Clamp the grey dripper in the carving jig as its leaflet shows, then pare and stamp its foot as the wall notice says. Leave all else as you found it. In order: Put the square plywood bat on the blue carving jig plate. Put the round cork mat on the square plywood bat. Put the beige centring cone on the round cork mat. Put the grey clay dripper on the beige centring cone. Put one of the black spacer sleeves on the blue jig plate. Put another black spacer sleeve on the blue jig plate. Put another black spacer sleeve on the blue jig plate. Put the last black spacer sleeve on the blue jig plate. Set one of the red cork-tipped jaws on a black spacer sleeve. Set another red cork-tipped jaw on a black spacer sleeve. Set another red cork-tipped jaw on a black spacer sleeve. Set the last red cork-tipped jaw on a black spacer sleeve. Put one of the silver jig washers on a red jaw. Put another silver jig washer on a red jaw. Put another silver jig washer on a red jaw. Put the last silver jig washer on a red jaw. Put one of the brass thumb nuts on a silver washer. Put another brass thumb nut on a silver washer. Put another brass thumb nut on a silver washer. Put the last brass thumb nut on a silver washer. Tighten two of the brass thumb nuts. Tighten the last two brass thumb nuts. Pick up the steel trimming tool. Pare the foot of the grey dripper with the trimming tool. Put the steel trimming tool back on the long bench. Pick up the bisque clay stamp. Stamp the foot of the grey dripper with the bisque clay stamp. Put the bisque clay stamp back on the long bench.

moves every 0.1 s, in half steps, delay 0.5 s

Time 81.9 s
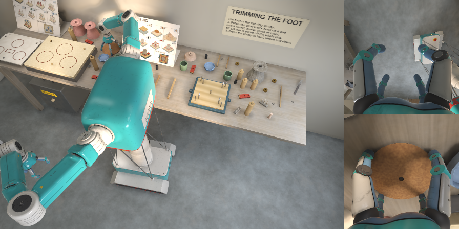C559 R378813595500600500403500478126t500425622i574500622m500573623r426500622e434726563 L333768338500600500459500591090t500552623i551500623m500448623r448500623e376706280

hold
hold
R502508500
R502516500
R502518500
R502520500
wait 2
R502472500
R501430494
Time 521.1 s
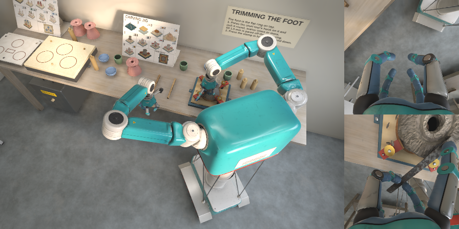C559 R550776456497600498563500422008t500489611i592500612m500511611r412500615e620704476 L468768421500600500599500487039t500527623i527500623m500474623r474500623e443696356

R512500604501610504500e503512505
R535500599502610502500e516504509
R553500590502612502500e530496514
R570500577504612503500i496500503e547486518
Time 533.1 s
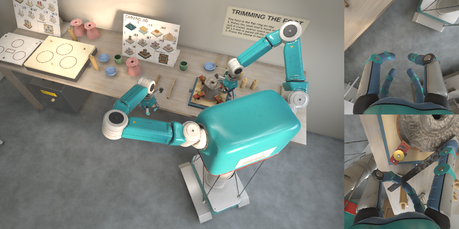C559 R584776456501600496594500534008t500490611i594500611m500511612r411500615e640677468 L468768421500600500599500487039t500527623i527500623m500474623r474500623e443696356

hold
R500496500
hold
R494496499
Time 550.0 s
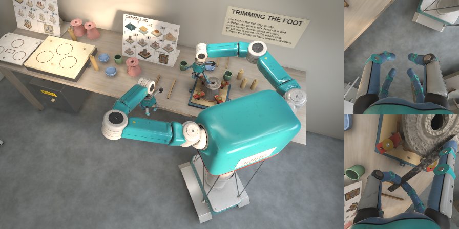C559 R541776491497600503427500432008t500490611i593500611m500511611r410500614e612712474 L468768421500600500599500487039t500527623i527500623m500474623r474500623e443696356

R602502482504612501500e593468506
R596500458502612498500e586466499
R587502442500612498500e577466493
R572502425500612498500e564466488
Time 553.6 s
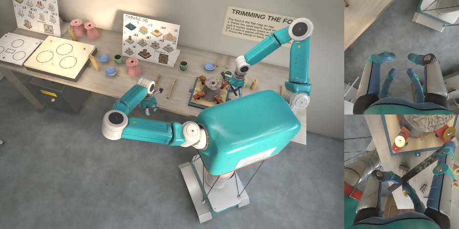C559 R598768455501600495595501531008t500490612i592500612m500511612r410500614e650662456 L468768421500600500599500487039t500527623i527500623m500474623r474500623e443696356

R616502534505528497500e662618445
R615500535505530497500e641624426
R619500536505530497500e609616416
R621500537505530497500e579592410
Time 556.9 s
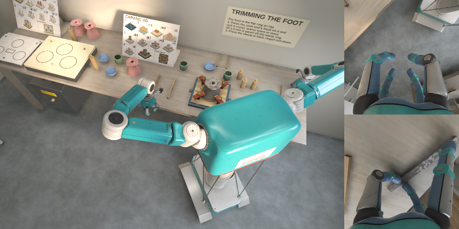C559 R719814490504600505581500441008t500489612i592500612m500511612r408500612e716708438 L468768421500600500599500487039t500527623i527500623m500474623r474500623e443696356

Rt500485499i503500498m500512500r497500497
Rt500490499
Ri503500498r497500497
Rt500501500i503500497r497500497
Rt500501500i503500497r496500496
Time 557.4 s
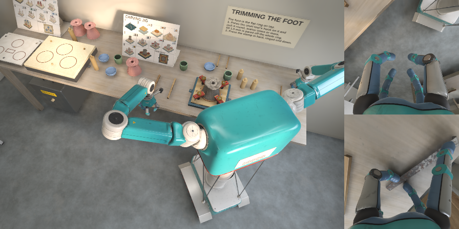C559 R719814490504600505581500442019t500483612i592500612m500516612r407500612e716708438 L468768421500600500599500487039t500527623i527500623m500474623r474500623e443696356

R500500498i500500499
Rr496500496
Rr496500496
R500496498i500500499r495500495
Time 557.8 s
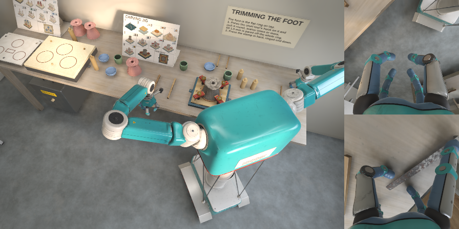C559 R719815490503600505581500441038t500473611i595500609m500525612r406500611e716708438 L468768421500600500599500487039t500527623i527500623m500474623r474500623e443696356

R500478498i500500499
R500452498i505500494r495500495
R500418500i503500497r497500497
R500392500i502500498r498500499
R494380499500498500500i502500498
R486378499498492500500i502500498r501500500
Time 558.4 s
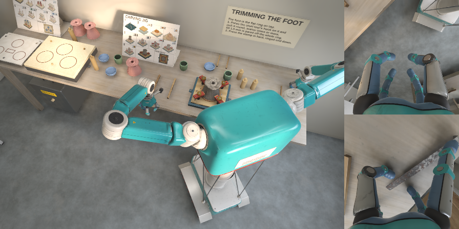C559 R719814490504600505581500441038t500474611i594500611m500525612r404500609e716708438 L468768421500600500599500487039t500527623i527500623m500474623r474500623e443696356

R458392496498478500500i504500496
R426412491498462500500e506500471
R398444488496448499500r500500501e501502494
R383472485496440499500r501500501e497502516
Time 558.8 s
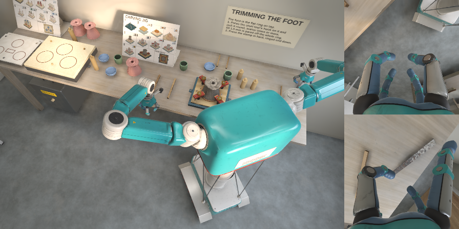C559 R718793489504600505581500442038t500474611i592500612m500525612r403500608e719702424 L468768421500600500599500487039t500527623i527500623m500474623r474500623e443696356

R377490483496436499500r500500501
R375494485498434500500
R375496483496436499500
R375496483496436499500
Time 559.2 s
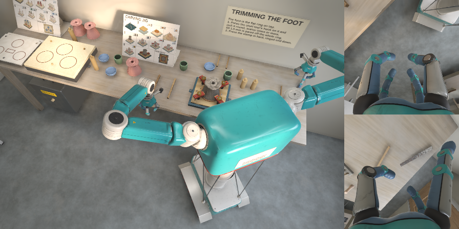C559 R707775488503600505591499459038t500474611i592500612m500525612r404500608e720701418 L468768421500600500599500487039t500527623i527500623m500474623r474500623e443696356

R377494483498436502500
R377494483498436502500
R377494483498436502500e449496590
R376494485498436502500e436492593
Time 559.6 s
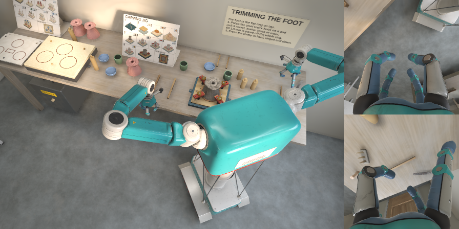C559 R677773485503600503599497512038t500474611i592500612m500525612r404500608e718701427 L468768421500600500599500487039t500527623i527500623m500474623r474500623e443696356

R382494486498438502500e427492589
R393496487498444502500e427496579
R415496487498454502500
R437496489498468502500
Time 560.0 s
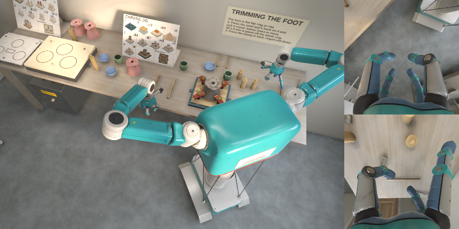C559 R653772482502600502586498551038t500474611i592500612m500525612r404500609e713701439 L468768421500600500599500487039t500527623i527500623m500474623r474500623e443696356

R466496495500484502500
hold
hold
R502498498500500500500
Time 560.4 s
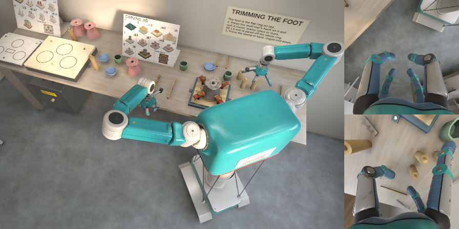C559 R629772479501600501556499583038t500474611i592500612m500525612r404500609e698699458 L468768421500600500599500487039t500527623i527500623m500474623r474500623e443696356

hold
B496500492
B489500478
R503496495 L503496496 B481500460
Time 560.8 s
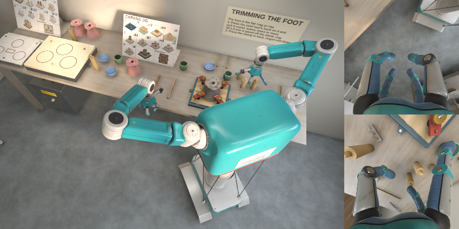C559 R622771478500600500546500589038t500474611i592500612m500525612r404500609e691699464 L468768421500600500599500487039t500527623i527500623m500474623r474500623e443696356

B475500446
R503496496 B471499434
L502498502 B469498426
B469497421
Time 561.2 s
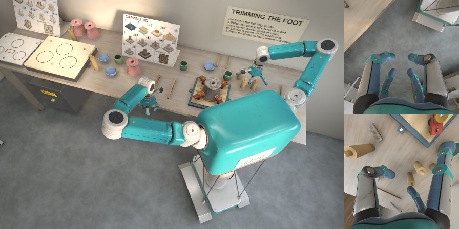C559 R624772477500600500547500588038t500474611i592500612m500525612r404500609e692700463 L469768422500600499599500486039t500527623i527500623m500474623r474500623e443696356

R500498498 B472496422
B478494427
B484494439
B492493461
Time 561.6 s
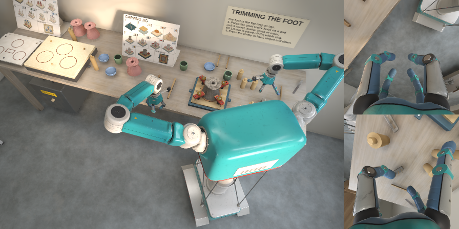C559 R640771459500600500559500581038t500474611i592500612m500525612r404500609e704700439 L479768425500600500596500473039t500527623i527500623m500474623r474500623e444696364

R498498502 L496500499
R497498504
R498498502 L498498498
hold
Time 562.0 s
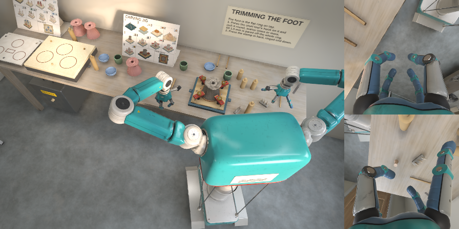C559 R657771438500600500571500570038t500474611i592500612m500525612r404500609e718700404 L492768432500600500590500457039t500527623i527500623m500474623r474500623e448696378

hold
R500498502 L500498500
hold
hold
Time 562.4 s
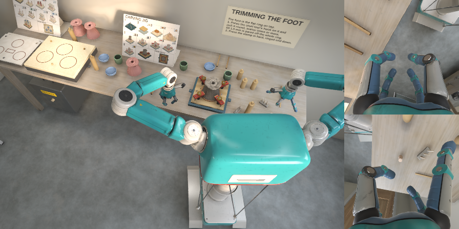C559 R659772436500600500574500568038t500474611i592500612m500525612r404500609e719700399 L495768435500600500589500454039t500527623i527500623m500474623r474500623e448696383

hold
B500500500
Rt500496504i501500499m500505504r502500502
Rt500482512i494500504m500518511r509500507
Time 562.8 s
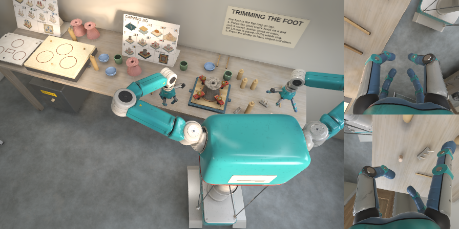C559 R659772436500600500574500568038t500474611i592500612m500525612r404500609e719700399 L495768435500600500589500454039t500527623i527500623m500474623r474500623e448696382

Rt500465514i486500509m500535513r518500512
Rt500463509i483500510m500541508r521500513
Rt500469501i487500506
Ri494500502m500518498
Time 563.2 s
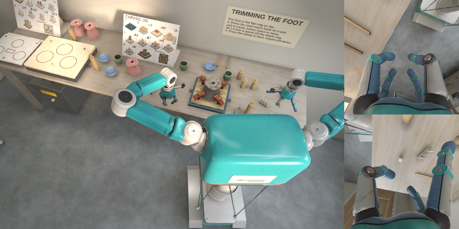C559 R659772437500600500574500568039t500474612i592500612m500526612r404500609e719700400 L495768436500600500589500454039t500527623i527500623m500474623r474500623e448696383

Ri500500499m500507498
Ri503500498
Rt500503499i500500497m500498499r505500500
R500502498t500512500i492500497m500489500r513500500
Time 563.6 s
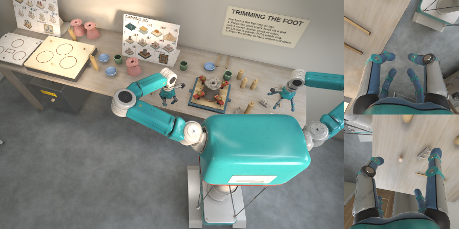C559 R659771436500600500574500568109t500439626i575500623m500561626r421500620e719700400 L495768435500600500589500454039t500527623i527500623m500474623r474500623e448696383

R500508498m500489500
R500510498t500511499m500489499r510500499
R500510498t500507499i492500498m500490499r510500499
R498510498t500506500i490500500m500489500r511500500
